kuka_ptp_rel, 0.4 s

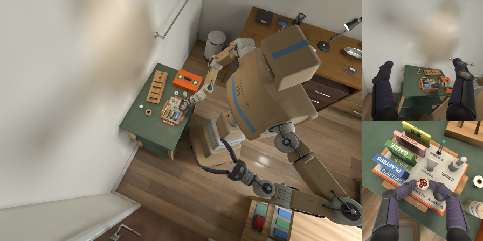R joints 11 29 -63 100 30 -65 135, 383 -215 849, 58 -7 -81, -12 -99 0, 21, tips 0 -19 146, 0 18 146. L joints 54 109 -63 142 10 13 -158, 358 258 1345, 65 -75 -7, -68 -63 37, 126, tips 0 75 146, 0 -74 147. Torso joints 647. Base. Camera 550 333 2075, -11 -34 -94, -97 22 4

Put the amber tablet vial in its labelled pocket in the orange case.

R: PTP_REL {A1 0.42, A2 0.01, A3 -0.75, A4 -1.66, A5 -1.35, A6 1.19, A7 2.16}
R: GRIP(6.2)
L: PTP_REL {A1 -0.09, A2 -0.06, A3 -0.20, A4 0.00, A5 0.12, A6 -0.03, A7 -0.24}
SET_torso({t1 1.0})
